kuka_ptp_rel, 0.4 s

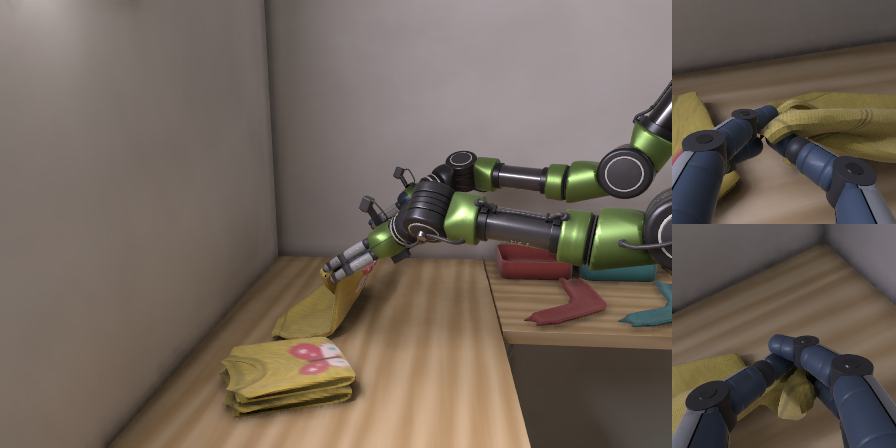R joints 14 23 70 62 -56 51, 787 -301 139, 80 -8 -59, -20 -97 -14, 0, tips 0 0 144, 12 -2 145, -12 7 147. L joints -9 21 75 46 -52 53, 767 59 141, 84 -5 -55, -12 -99 -9, 0, tips 0 -5 142, 12 -13 151, -12 -23 144. Torso joints 648. Base. Camera 443 1049 467, 31 -93 -23, -95 -31 -3

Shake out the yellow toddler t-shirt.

R: PTP_REL {A1 0.76, A2 -6.33, A3 5.08, A4 -2.21, A5 -0.22, A6 0.14}
R: GRIP(0.3)
L: PTP_REL {A1 -1.10, A2 -6.28, A3 4.02, A4 0.53, A5 2.01, A6 1.16}
L: GRIP(0.6)
